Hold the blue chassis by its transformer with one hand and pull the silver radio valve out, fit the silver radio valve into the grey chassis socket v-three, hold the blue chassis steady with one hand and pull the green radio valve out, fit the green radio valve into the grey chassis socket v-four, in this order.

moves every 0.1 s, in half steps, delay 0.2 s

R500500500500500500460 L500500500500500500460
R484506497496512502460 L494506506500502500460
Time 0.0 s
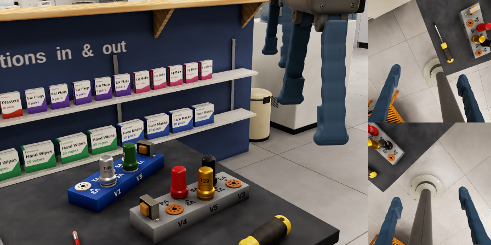C521 R547544456500600500495500600124e559492538 L535543362500600500495500600124e585495296

R458514495492532504460 L485514518500502502460
R426526492484558505500 L473526531502504504500
R396534489478580507500 L463538543502506506500
R378540488472594507460 L456544551502508506500
R368544488468600505460 L452546555502510508460
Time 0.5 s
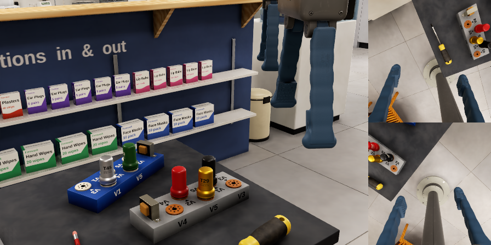C521 R538547455497600493521507597084e559498539 L532547366499600501497499600109e581497299

R364546488464604501500e504590502 L450546556502510508460
R364546488462604497500e502594494 L450548554502508508460
R364546486460604493500 L450550554502508508460
R364546488458602491500 L452550555502508508465
R364546486454600487500 L452548557502510508500
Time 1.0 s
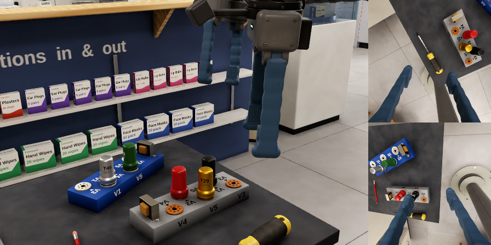C521 R511556452487596476580525555047e559514539 L522556377495600501503499600052e572504308

R364546488453598482500 L452548557502510508500
R366548486451596478500 L452548557502510510500
R368554486449596476500e500588446 L450546554502508510500e470548547
R390562488453586476500e508588448 L454544551502508508500
R426570494457574477500 L461538543502506506500
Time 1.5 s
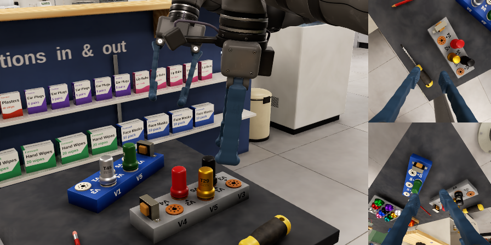C521 R483566449477588458597518484044e558531531 L512566388489599503510498599042e564512317

R460558497469552483500 L473526531502504506500
R482536499480532491500 L485514518
L494506508
hold
hold
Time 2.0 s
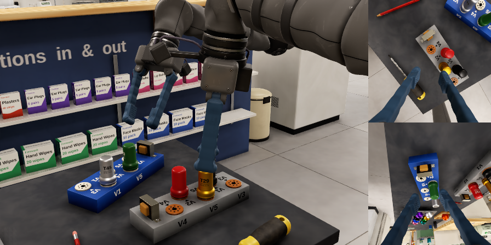C521 R474576448471581449586500449044e561543526 L507571395487599504513498599042e561517323

hold
R500500498496516490500
R500502500491534478500
R500502500485558462500
R498502500482574451500
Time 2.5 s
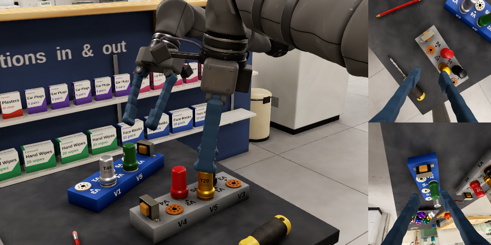C521 R474576448470581450583497445044e561543526 L507572395486599504513498599042e562517323

R498500500480584447500
R500502500480588445500
R500502502480590445500
R500502500480592447500e488488486
R500502500482594447500e488482492
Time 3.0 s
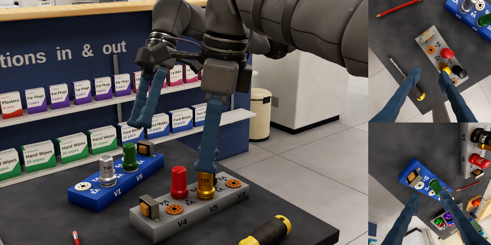C521 R473576448473585454531463412044e559544521 L507572395486599504513498599042e562517323

R500502500482594449500e486474498
R500502502482594449500e488480492
R500502502482596451500e488480494
R498502502484596451500e488480492
R498502500483596453500e488478492
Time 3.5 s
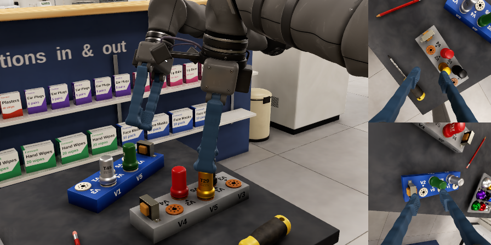C521 R473577449476588460457453423044e557540519 L506572395486599504513498599042e562517323

R498500500483598455500e488480490
R500502502485598456500e488482490
R500502502485598458500e488478492
R500502500485598458500e488480488
R500502502487600460500e488478490
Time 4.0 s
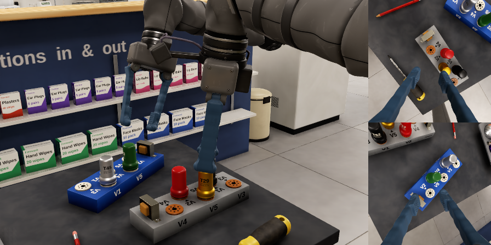C521 R473577449478591465410467470044e555537518 L507572395486599504513498599042e562517323

R500500502487598460500e488482486
R500500502489588466500e490484488
R500502500491574472500e492482492
R500500500495548482500
hold
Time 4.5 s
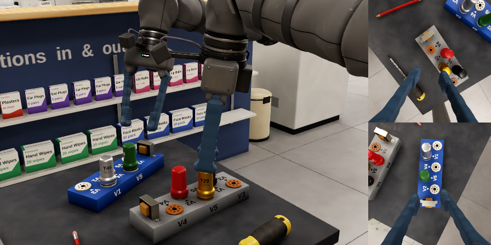C521 R473577449482593469407494537044e553533515 L506572395486599504513498599042e562517323

hold
hold
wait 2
R498524500 L486502508500502500500
R498548500500502500500 L469504517500504502500
R500568500 L447506530500506504500
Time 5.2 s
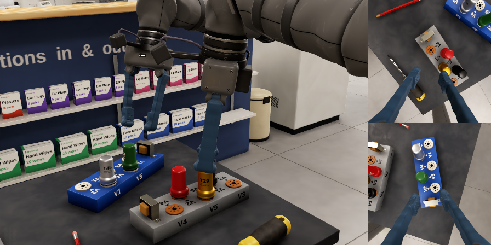C521 R473577449483594471414500551044e552531515 L507572395486599504513498599042e562517323

R500574500 L435506538500506506500
R500564500 L427506542502506506500
R500554502 L423506544502506506500
R500536500 L423506544502506508500
R502524500 L423506546500506508500
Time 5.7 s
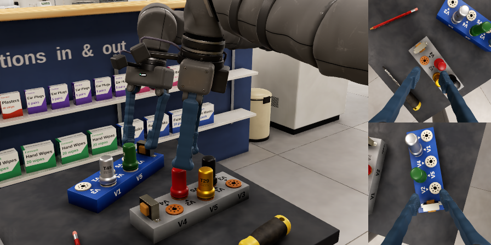C521 R473590449483594471414500551044e554538513 L495573401484599505517498599042e556519334

R500514500 L423506546500508508500
R502508500500500500460 L421506545500508508500
R502510502500500500490 L421506543500508508500
R502512502500500500490 L421506543500506510500
R502518502500500500490 L421506543500506510500
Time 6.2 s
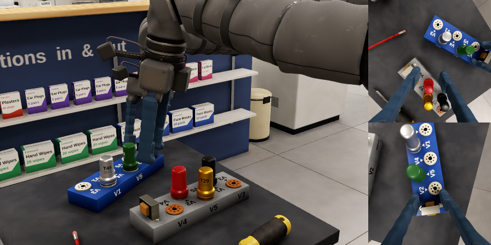C521 R473593449482594471414500551044e555539513 L481574409481598506521498598042e552520347

R502522502500500500464 L421506543500506510500
R504528502 L429506540500506508500
R504532504 L441506532
R506534506502500498500 L461504521500504506500
hold
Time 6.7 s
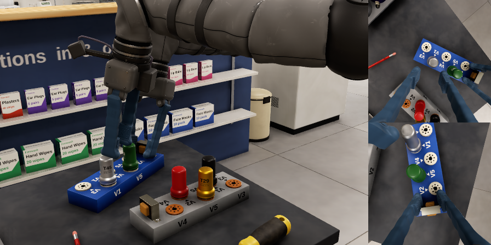C521 R473594449482594470414500551028e555540513 L464576419477597507526499597042e549517370

hold
L496500502500500502500
hold
hold
R504536504 L496516504
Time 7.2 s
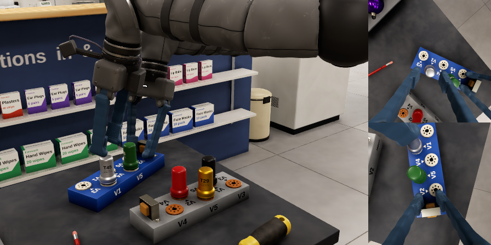C521 R473594449482594470414500551027e555540513 L461576421475597507527500596042e549517374

R502538504 L496534506
L498548506
R502540504 L498550504
L498544502
L496534500
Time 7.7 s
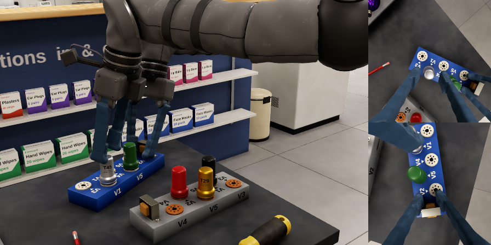C521 R473594449482594470414500551027e555540513 L461582421475597507527500596042e549519376

L496524498
L498514500
hold
L498502502500500500460
L498502500500500500460
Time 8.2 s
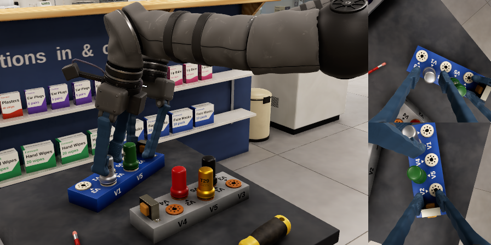C521 R473594449482594471414500551027e555539513 L460586421475597507527500596042e550521376

L498502500500500500460
hold
hold
L498502502500500500475
L498502500502500498500
L496498498508500496500
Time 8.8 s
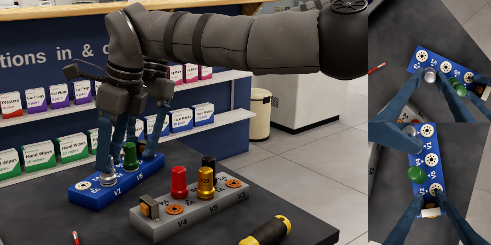C521 R473594449482594471414500551027e555539513 L461586421475596507527500596024e550521376

L496494496512500496500
L498494502498500500500
L500494506484500505500
L498494504492500502500
L496494496510500498500
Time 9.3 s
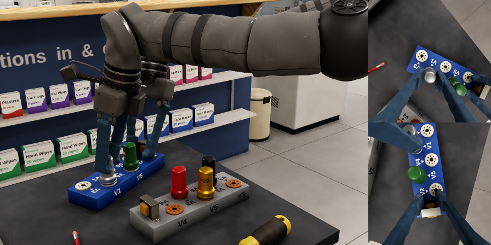C521 R473594449482594471414500551027e555539513 L460586421476597510527497596024e550522375

L496494498506500498500
L498494504490500504500
R502538504 L498494502494500502500
L496494498510500498500
L498494500506500498500
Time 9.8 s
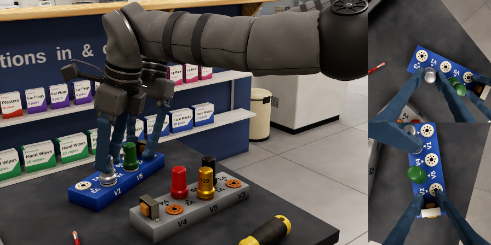C521 R473594449482594470414500551027e555540513 L461586422475597505527502596024e550521377

L500494506490500504500
L498494504494500502500
L496494496510500496500
L498496498506500498500
L500496504490500504500
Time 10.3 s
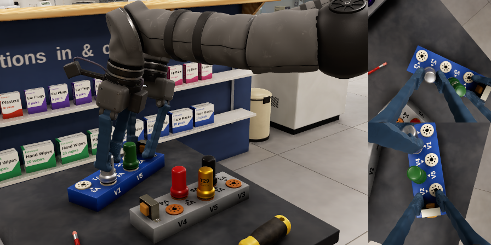C521 R473594449482594470414500551027e555540513 L461585422475597505527502596024e550521377

L498494502494498502500
L496494496510500496500
L498496498506500498500
L500496504490500504500
L498494502494500502500
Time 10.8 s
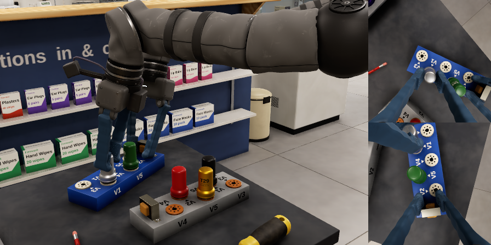C521 R473594449482594470414500551027e555539513 L460585421476597509527498596024e550522376

L496494496510500496500
L498496498506500498500
L500496504490500504500e498490508
L498494504494500502500
L496494496510500496500
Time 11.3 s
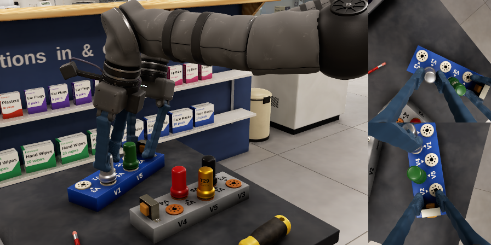C521 R473594449482594471414500551027e555539513 L460585421476597509527498596024e550521376

L498496498506500498500
L500496504490500504500
L500494502494498502500
L496494496510500498500
L498496498506500498500
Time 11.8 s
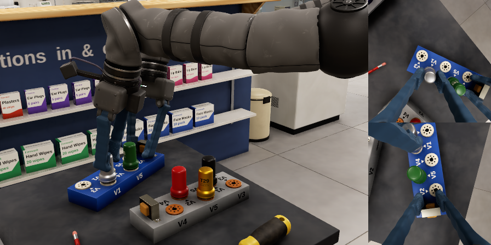C521 R473594449482594470414500551027e555540513 L461585422475597505527502596024e549520377

L500496504490500504500
L498494504494500502500
L496494496510500496500
L498496498506500498500
L500496506488500504500
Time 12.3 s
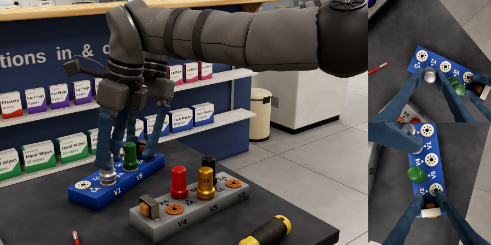C521 R473594449482594470414500551027e555540513 L461584422475597505527502596024e549521376

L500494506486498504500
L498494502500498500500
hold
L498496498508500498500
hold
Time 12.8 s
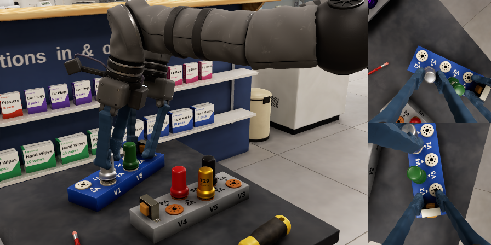C521 R473594449482594470414500551027e555540513 L461584422474597504527503596024e549520378

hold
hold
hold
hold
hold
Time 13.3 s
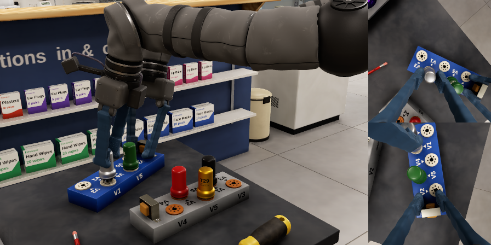C521 R473594449482594471414500551027e555539512 L460583422475597507527500596026e549520376

L496506498
hold
hold
hold
L496496500
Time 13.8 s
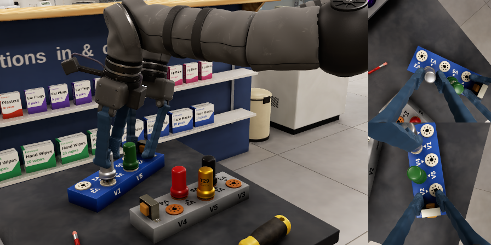C521 R473594449482594471414500551027e554539512 L460583422475597508527499596024e549520376

L498484500
L498458500
L498432500
L496416500
L496416502e494450498
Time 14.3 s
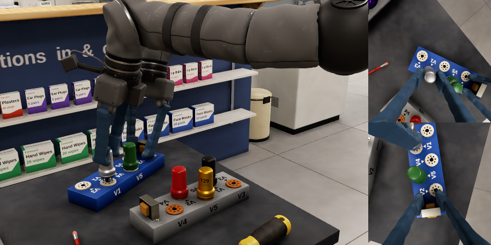C521 R473594449482594471414500551027e555539512 L460580421475597507527500596024e549518375

L498440502
hold
L498488500
hold
L498500500
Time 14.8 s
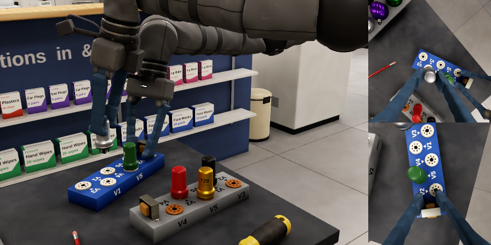C521 R473594449482594470414500551027e555539512 L460567421475597507527500596024e548512375

hold
L512502500500504500500
L538502499500512498500
L570502496500522498500
L602502493498530496500
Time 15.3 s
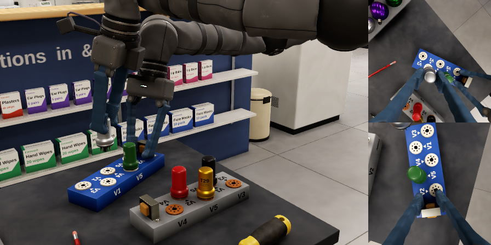C521 R473594449482594470414500551027e555540513 L462566422475597508529500596024e548513371

L626502492498538496500
L638504490498542494500
L642502491500544494500
L644502493500542494500
L644502493500542496500
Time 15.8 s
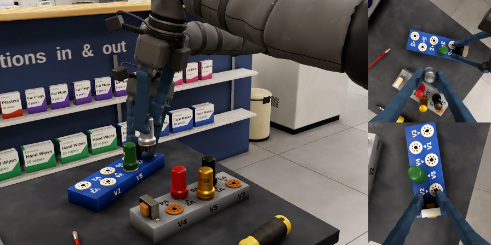C521 R473594449482594470414500551027e555540513 L486566420478597513552501586024e552520348

L644502493500544496500
L634502492500540496500
L616502494500536496500
L584502497500526496500
L548502498500516496500
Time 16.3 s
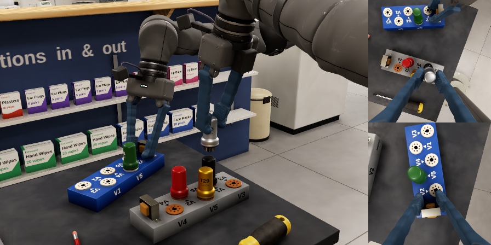C521 R473594449482594470414500551027e555540513 L514566418482597518574501568024e558522331

hold
L506502500
hold
hold
hold
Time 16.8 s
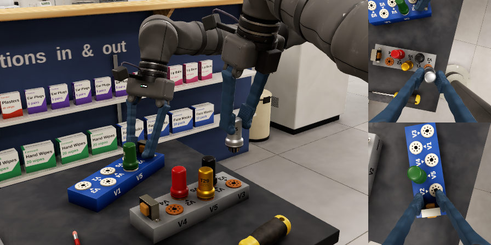C521 R473594449482594470414500551027e555540513 L521566418485597520578499562024e559522329

hold
L496500502
L496498502
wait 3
L498526500
L498550500
L498574498502500500500e518558499
